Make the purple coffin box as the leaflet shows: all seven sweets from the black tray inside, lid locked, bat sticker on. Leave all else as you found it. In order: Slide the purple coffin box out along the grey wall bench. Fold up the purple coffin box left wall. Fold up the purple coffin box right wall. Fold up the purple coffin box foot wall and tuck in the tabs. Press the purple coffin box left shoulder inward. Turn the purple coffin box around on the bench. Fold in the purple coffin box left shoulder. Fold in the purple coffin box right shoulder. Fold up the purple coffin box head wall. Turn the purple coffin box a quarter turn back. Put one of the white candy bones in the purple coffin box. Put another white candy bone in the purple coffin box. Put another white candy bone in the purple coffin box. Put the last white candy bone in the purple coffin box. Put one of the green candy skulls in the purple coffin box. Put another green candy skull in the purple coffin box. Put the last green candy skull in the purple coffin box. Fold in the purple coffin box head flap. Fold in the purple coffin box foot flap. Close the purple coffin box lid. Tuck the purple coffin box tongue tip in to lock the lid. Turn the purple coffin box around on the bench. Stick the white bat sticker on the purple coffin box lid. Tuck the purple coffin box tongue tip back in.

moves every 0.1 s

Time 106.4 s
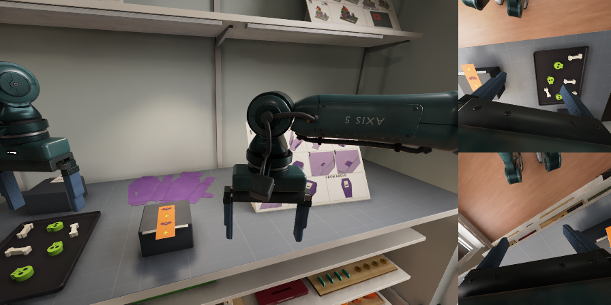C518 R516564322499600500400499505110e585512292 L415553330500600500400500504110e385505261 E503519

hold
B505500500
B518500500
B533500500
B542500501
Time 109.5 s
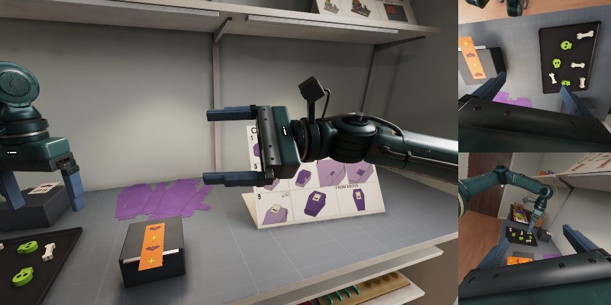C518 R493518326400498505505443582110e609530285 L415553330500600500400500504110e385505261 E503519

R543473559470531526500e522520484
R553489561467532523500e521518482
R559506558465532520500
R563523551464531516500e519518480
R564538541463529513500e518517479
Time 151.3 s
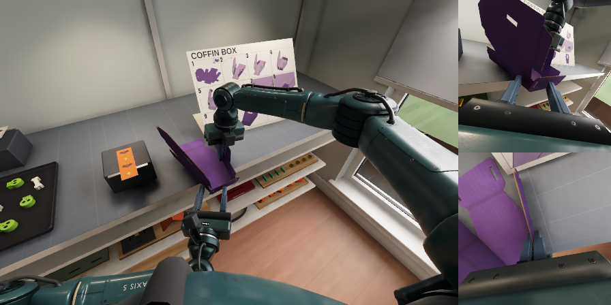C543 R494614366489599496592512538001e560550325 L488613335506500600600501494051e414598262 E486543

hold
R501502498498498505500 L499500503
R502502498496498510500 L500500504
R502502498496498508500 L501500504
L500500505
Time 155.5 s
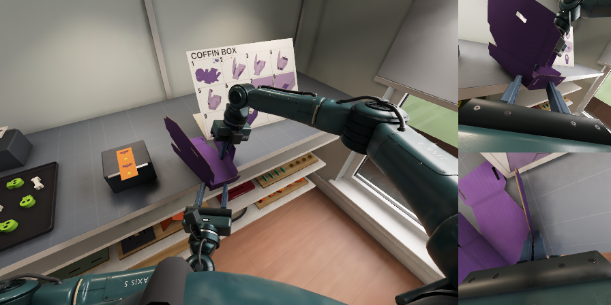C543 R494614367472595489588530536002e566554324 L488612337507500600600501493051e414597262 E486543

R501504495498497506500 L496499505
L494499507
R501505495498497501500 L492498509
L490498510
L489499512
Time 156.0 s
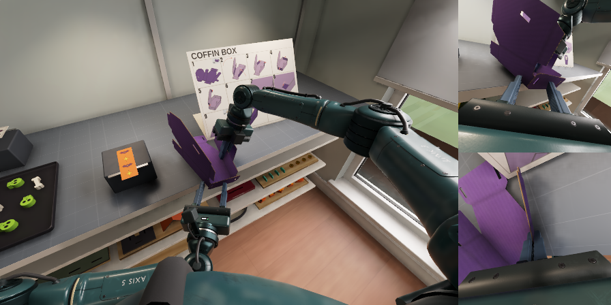C543 R494614367466593488587536535002e568555324 L488611337508500600600500492051e413597263 E486543

L488500514
L487500515
R501505494 Le500495506
hold
hold
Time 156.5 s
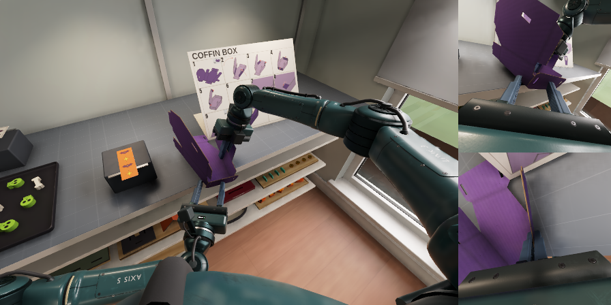C543 R494614368466593488587536534003e568555324 L486611338509499600600500491051e411595263 E486543

L492501513
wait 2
L494502509499495500515
L496503505
R501505492501495495500 L499503500
R500505492502496491500 L500502496
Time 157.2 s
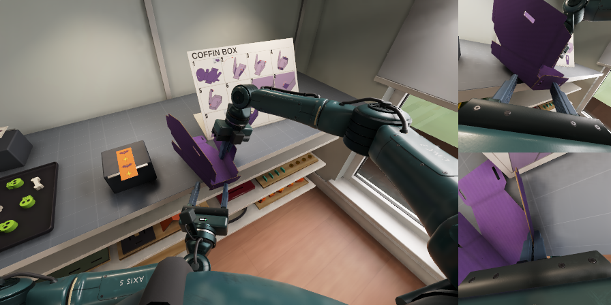C543 R494614367470595489588532536001e567555324 L487612337507500600600500493067e412596262 E486543

R499505494503497490500 L501502494
R499504496503497490500 L503502492
R499503497504498490500 L505502490
R499503497504499491500e489491503 L505502490
R498502498504499491500 L503502494
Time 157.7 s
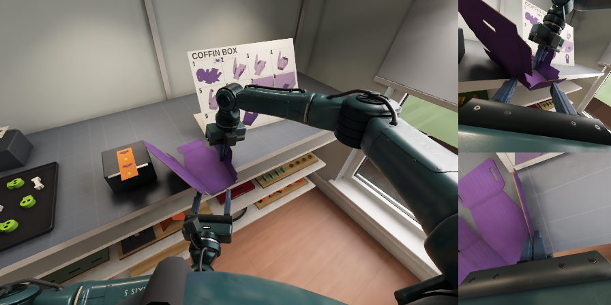C543 R494615366488599495591513539001e562551325 L489613332505500600600500495066e414599261 E486543

R499501499503499491500
R499501499502499494500
hold
hold
L501500501500500500484
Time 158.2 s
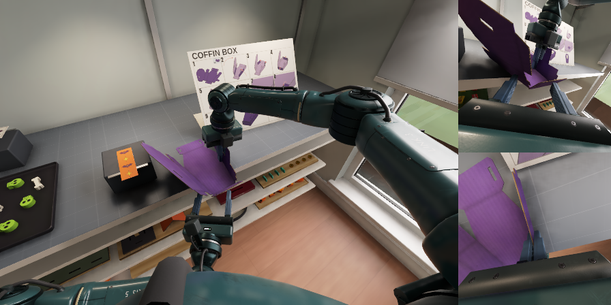C543 R494615366495600498591505540001e558549326 L489613332505500600600500495066e415599261 E486543

L502499502
L503499503
L503499503500501500500
L503500503
L502500503
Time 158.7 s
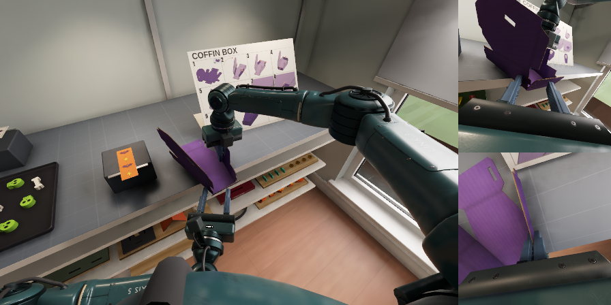C543 R494615366495600498591505540001e558549326 L490613334506500600600500494050e416599261 E486543

L500498503
L498497503
L498498503
hold
hold
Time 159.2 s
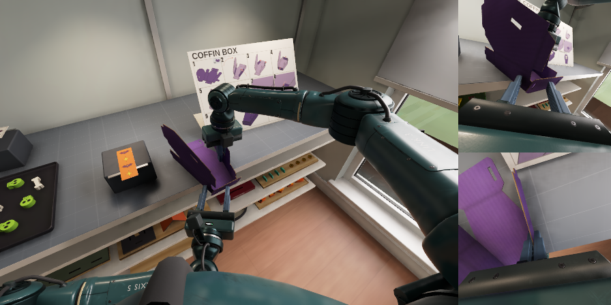C543 R494615366495600498591506540001e558549326 L490612335506500600600500494050e415598262 E486543

hold
R499501500499500501500 L501500501
R499502500499500502500 L503500502
hold
hold
hold
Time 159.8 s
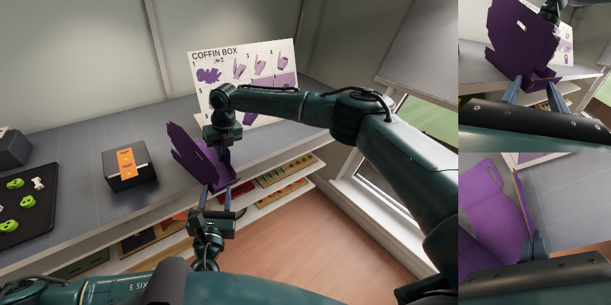C543 R494615366493600497591507540001e559549326 L490612335506500600600500494050e416598262 E486543

L501502500
R500501499500500499500 L502503501
hold
hold
L500501500
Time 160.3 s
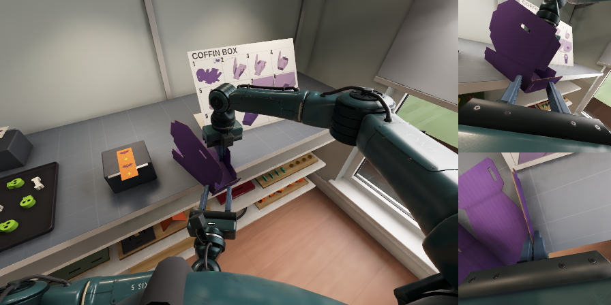C543 R494615366494600498591506541001e559549326 L491613335506500600600500494051e417599262 E486543

hold
hold
L500501500500500500505
hold
hold
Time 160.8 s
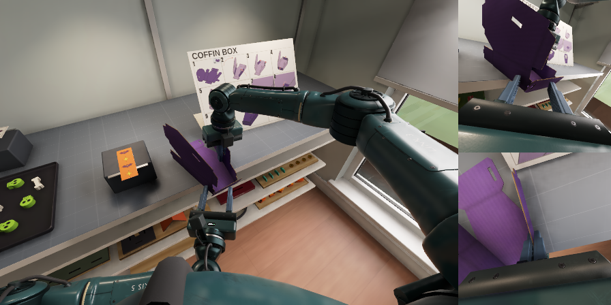C543 R494615366494600498591506541001e559549326 L491613335506500600600500494056e417599262 E486543

L500500501
hold
hold
hold
hold
L499500502
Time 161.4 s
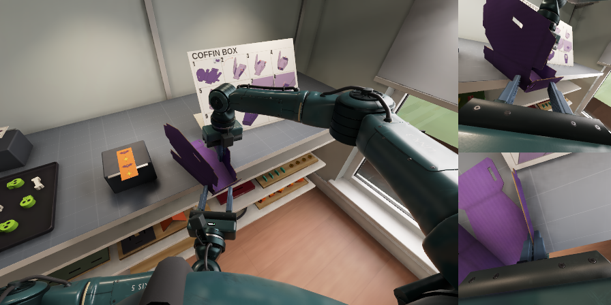C543 R494615366494600498591506541001e559549326 L491613335506500600600500494056e417599262 E486543

L497500504
L496500505
L496500505
hold
hold
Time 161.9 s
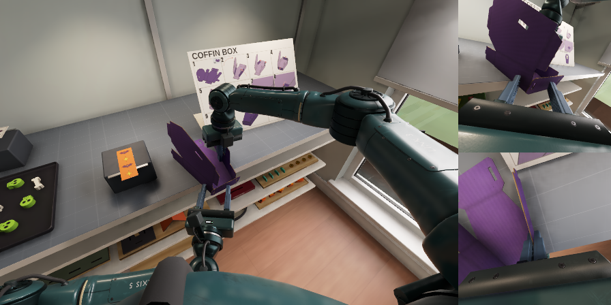C543 R494615366494600498591507540001e559549326 L490613336506500600600500494056e416598262 E486543

hold
L497500503
L495500505
hold
hold
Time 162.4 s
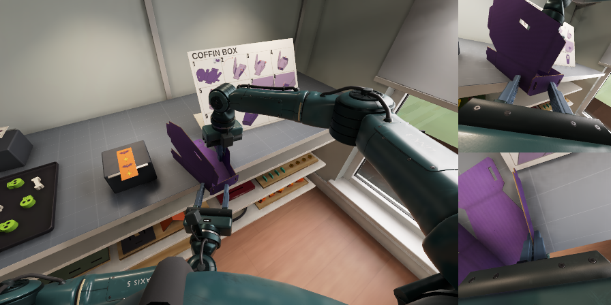C543 R494615366494600498591507540001e559549326 L488613337506500600600500494056e415598262 E486543

hold
hold
hold
L499500501
L498500502
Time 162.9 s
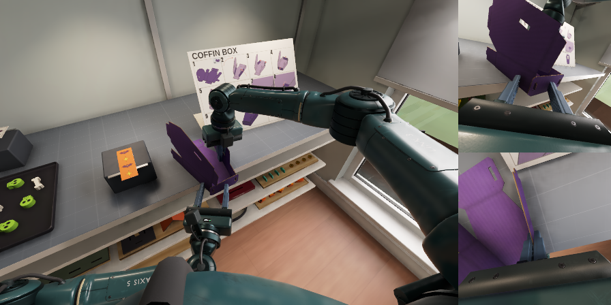C543 R493615366494600498591507540001e559549326 L488613337506500600600500494056e415598262 E486543

L496500504
L495500505
L494500506
hold
hold
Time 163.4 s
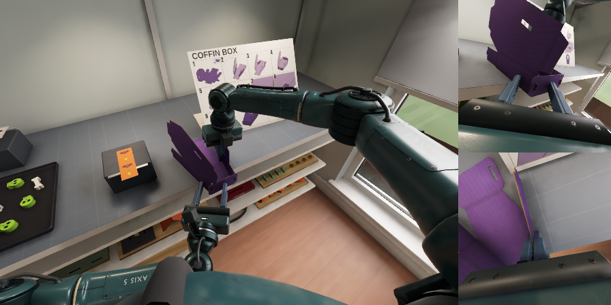C543 R493615366494600498592507539001e558549326 L487613338507500600600500493056e414597262 E486543

hold
L498501489500498500506
L500504476500496500500e503508492
L504509473499491500500
L505512480500486500500
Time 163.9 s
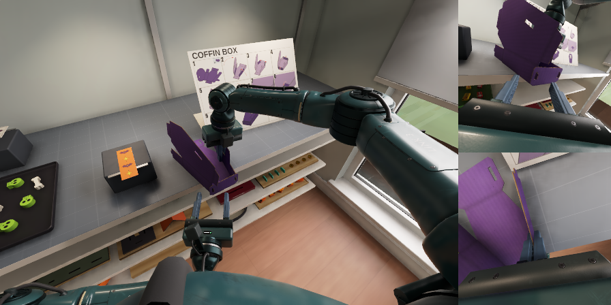C543 R493614365494600498591506540001e559549326 L488615330498500600600500502062e416600260 E486543

L504516485500484500500
L501519487500484500500
L495520490499484499500
L490519494499485499500
L492512497500490500500
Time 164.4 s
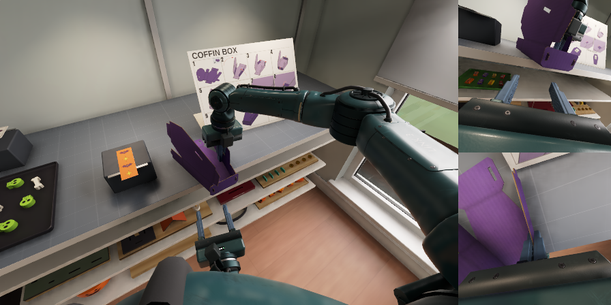C543 R493614365494600498591507540001e559549326 L486625324471500596596500529062e431608254 E486543

hold
hold
hold
R495501483500514500500 L500500500500500500460
R490500466500527500500 L500500500500500500460
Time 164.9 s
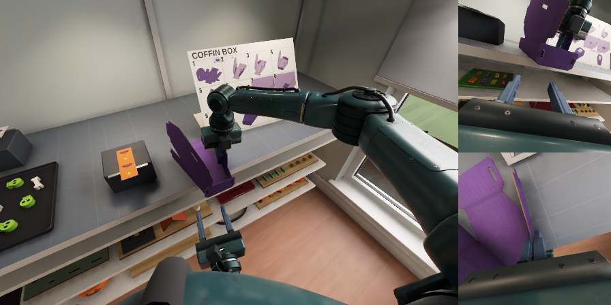C543 R493614363494600498594507533001e560549326 L486625324469500595595500531056e432609253 E486543

R491499463500533500500 L500500500500500500460
R495499471500535500500e510498499 L500500500500500500460
R498500478500536500500e506496500 L500500500500500500462
R500499482500536500500
R501499485500536500500
